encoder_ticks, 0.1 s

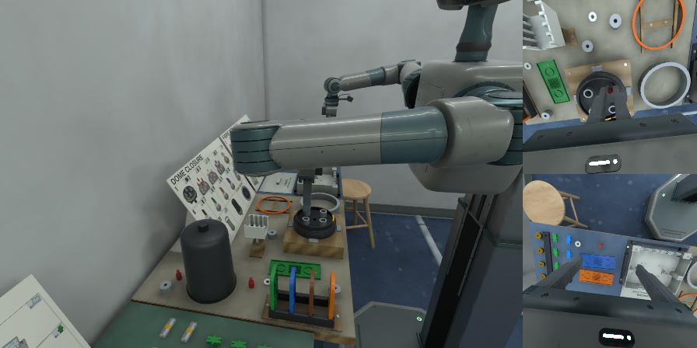R joints 76 101 -83 118 -91 83 -163, 351 -604 169, 0 0 -100, 0 100 0, 128. L joints 87 12 -102 120 -99 81 -71, 419 -29 109, 0 0 -100, 0 -100 0, 16. Torso joints 742. Base. Camera 373 785 601, 22 -88 -41, -97 -22 -4
2909,3203,1106,3389,1015,2988,189,128,3037,2184,891,3413,923,2968,1239,16,742,0,0,2048

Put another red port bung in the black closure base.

2909,3203,1105,3388,1015,2987,189,128,3043,2185,897,3417,931,2971,1240,16,742,0,0,2048
